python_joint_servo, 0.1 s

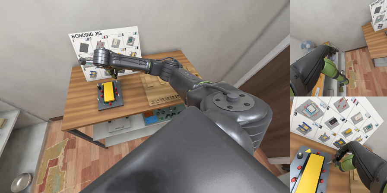R joints 61 27 -62 93 26 -103 84, 566 -169 116, 0 0 -100, 80 -60 0, 9, tips 15 34 124, 24 59 125, 6 58 125, -10 43 56, -22 42 50. L joints 126 70 -73 101 92 -105 31, 402 371 477, 0 0 -100, -100 0 0, 96, tips 15 12 123, 21 -106 124, 4 -106 125, -13 -107 122, -28 -104 102. Torso joints 424. Base. Head -37 56. Camera 80 -40 581, 44 -33 -83, -60 -80 0
right.servo_j([1.064, 0.474, -1.080, 1.629, 0.459, -1.802, 1.466])
right.gripper.move(0.009)
right.move_thumb(0.015, 0.034, 0.124)
right.move_index(0.024, 0.059, 0.125)
right.move_middle(0.006, 0.058, 0.125)
right.move_ring(-0.010, 0.043, 0.056)
right.move_little(-0.022, 0.042, 0.050)
left.servo_j([2.193, 1.223, -1.282, 1.754, 1.612, -1.835, 0.535])
left.gripper.move(0.096)
left.move_thumb(0.015, 0.012, 0.123)
left.move_index(0.021, -0.106, 0.124)
left.move_middle(0.004, -0.106, 0.125)
left.move_ring(-0.013, -0.107, 0.122)
left.move_little(-0.028, -0.104, 0.102)
torso.move(0.424)
base.move(0.000, 0.000, 0.000)
head.move(-0.638, 0.981)

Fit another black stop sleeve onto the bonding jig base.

right.servo_j([1.046, 0.467, -1.084, 1.616, 0.442, -1.784, 1.483])
right.gripper.move(0.000)
right.move_thumb(0.016, 0.047, 0.120)
right.move_index(0.023, 0.054, 0.123)
right.move_middle(0.006, 0.051, 0.122)
right.move_little(-0.021, 0.042, 0.050)
left.servo_j([2.193, 1.223, -1.282, 1.755, 1.612, -1.835, 0.536])
